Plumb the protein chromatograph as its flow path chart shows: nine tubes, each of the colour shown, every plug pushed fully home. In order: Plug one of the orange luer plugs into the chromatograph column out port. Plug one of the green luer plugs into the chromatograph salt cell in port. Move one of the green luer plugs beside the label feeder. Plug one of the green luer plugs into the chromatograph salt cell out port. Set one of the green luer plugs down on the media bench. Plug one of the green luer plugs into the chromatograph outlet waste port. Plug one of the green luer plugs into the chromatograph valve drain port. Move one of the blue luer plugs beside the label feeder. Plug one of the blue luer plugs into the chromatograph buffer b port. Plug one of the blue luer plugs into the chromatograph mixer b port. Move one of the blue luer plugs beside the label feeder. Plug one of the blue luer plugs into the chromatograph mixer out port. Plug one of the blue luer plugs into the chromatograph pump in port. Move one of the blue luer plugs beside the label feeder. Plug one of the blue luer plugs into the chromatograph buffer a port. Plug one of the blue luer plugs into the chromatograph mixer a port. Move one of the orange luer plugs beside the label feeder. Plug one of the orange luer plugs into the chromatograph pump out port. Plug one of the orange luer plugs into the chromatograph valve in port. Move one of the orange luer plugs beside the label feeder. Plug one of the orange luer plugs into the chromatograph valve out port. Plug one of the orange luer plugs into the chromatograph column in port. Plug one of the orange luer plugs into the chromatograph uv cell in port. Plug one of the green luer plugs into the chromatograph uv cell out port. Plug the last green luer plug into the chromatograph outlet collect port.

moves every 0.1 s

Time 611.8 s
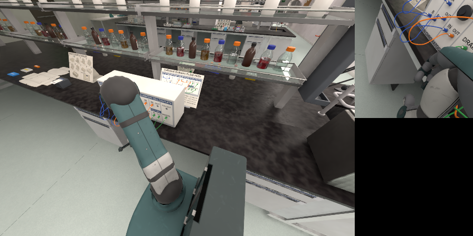C545 R419678367476597510453479586016t518525606i517569608m506544574e460548324 E434546

R509550502517483486500
R511552504518484486500
R513553505518484485500
R514554506518485484500
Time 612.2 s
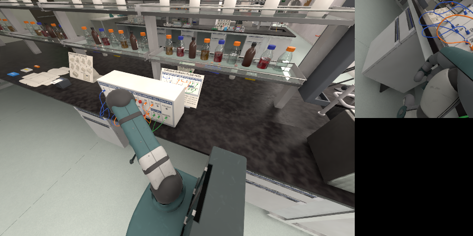C545 R424700369492595532429472564016t518525606i517569608m506544574e448570340 E434546

R515554506518486484500
R515554505519486484500
R515554505519487484500
R515554506518487483500
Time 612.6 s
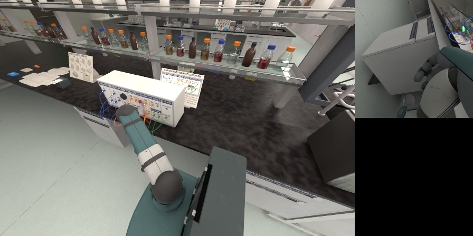C545 R429720372503585553413476543016t518525606i517569608m506544574e443598351 E434546

R515555506518488482500
R515555506518489483500
R515554506517490484500
R514550508513494487500
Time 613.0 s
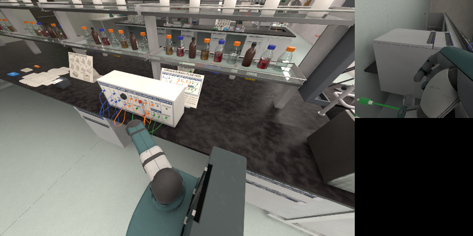C545 R437746376512563577403493521016t518525606i517569608m506544574e445627354 E434546

R513545510508498491500
R510534510504500495500
R507524508501501498500
R504512504
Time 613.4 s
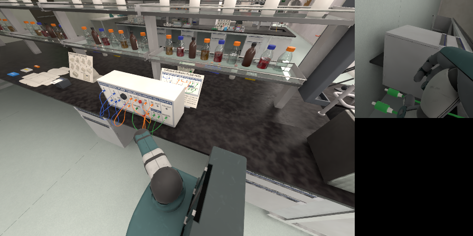C545 R441761381516555582402500520016t518525606i517569608m506544574e450643353 E434546

hold
hold
R500500500500500500500
R500501502
R498505507
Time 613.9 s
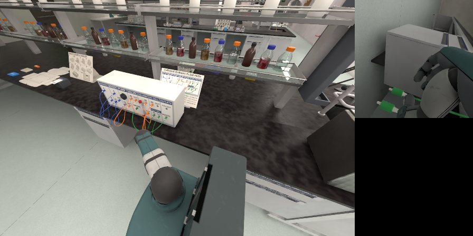C545 R442762381517555582402500520016t518525606i517569608m506544574e451644353 E434546

R496511513502501500500
R496514518
R496514520502501500500
R498510520502502500500
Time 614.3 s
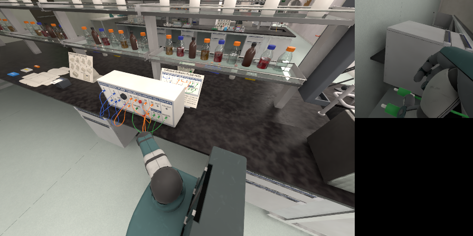C545 R440768388518553583402499521016t518525606i517569608m506544574e453649352 E434546

R501505518501502500500t500502500i500499500
R502501515500502500500t500504499i500496499m500500499
R502500511500502500500t500503500i500497500m499500500
Rt500504499i501495498m500500499
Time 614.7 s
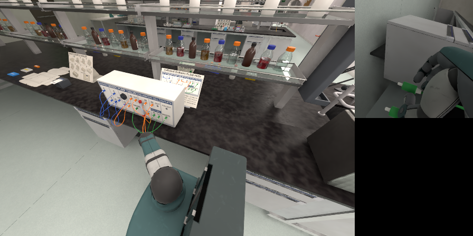C545 R441769395520552583403499524012t518528606i517566607m506544574e455650353 E434546

R501500501t500500501i500499500m500500501
Rt500502499i501496499m500500499
Rt500502500i500497501m500500501
Rt500504500i500496501
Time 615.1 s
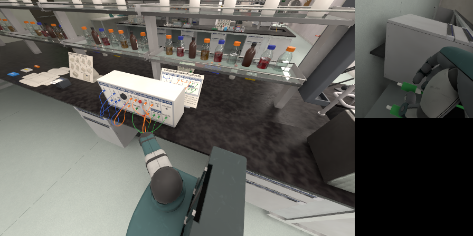C545 R441769395520552583403499524008t518530606i518563607m506544574e456650353 E434546

Ri500496501
Rt500503500i500495500
Rt500503500i501495500
Rt500500501i500497500
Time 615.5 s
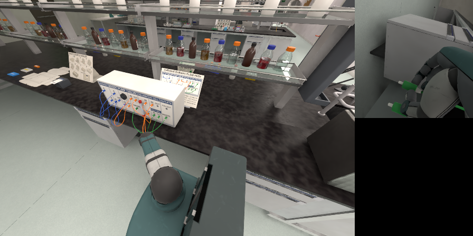C545 R441769395520552583403499524002t518533606i518558608m506544575e456650353 E434546

Rt501506497i502493496m500500498
Rt502513493i503487492m500500497
Rt502518489i503483488m500500497
Rt502518490m500500497
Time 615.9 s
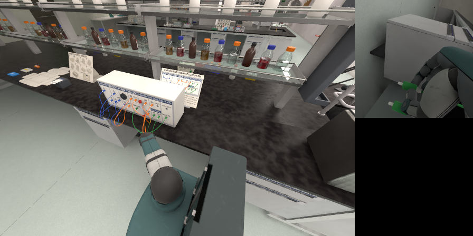C545 R441769395520552583403499524000t518535606i519557607m506544572e456650353 E434546

Ri504483490m500500497
Rm500500497
Ri503483489m500500497
hold
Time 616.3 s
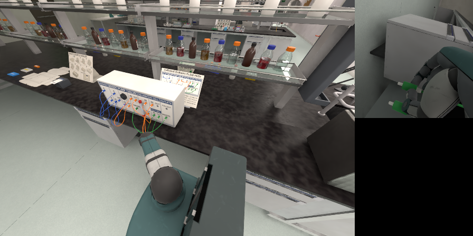C545 R441769395520552583403499524000t517535606i519556608m506544568e456650353 E434546

Rm500500497
hold
Rm500500497
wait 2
R497489494496502505500m500501498
R494476488492504510500
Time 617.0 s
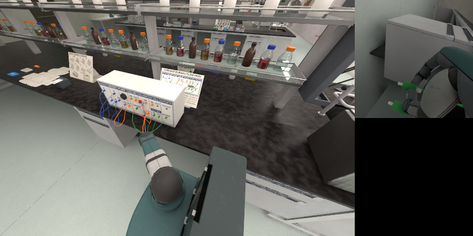C545 R441767394520554582403497525000t517535606i519556608m506544564e455648354 E434546

R491464483489505514500
R490457481487507516500
R489451483486508517500
R489448486486509517500
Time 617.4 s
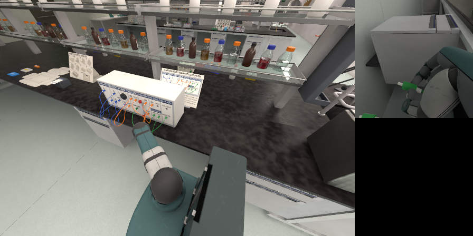C545 R436750386513572568409482537000t517535606i519556608m506545563e449628357 E434546

R488446489486509517500
R488446491486510517500
R488446491486510516500
R489447491486510515500
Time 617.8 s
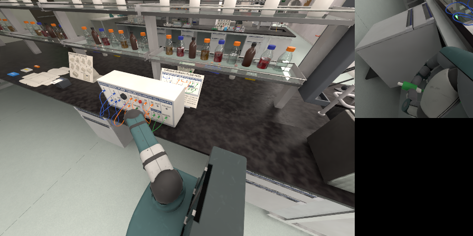C545 R431728381502586551421470554000t517535606i519556608m506545563e447603355 E434546

R489447491486510515500
R488447492486511515500
R488447492486511515500
R489448491485511514500
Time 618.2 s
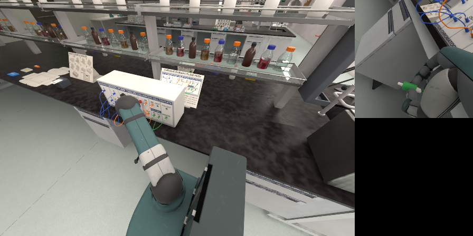C545 R426706376488594532438468572000t517535606i519556608m506545563e449577346 E434546

R489448490485511514500
R489448490486511514500
R489448491486512514500
R490448492485513514500
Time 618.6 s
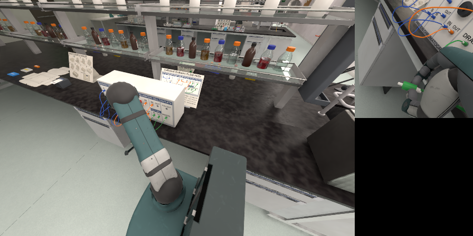C545 R421684372472595515458474587000t517535606i519556608m506545563e457554331 E434546

R493451494484515514500
R497454496483517514500
R501459499484519514500
R505464502485520514500
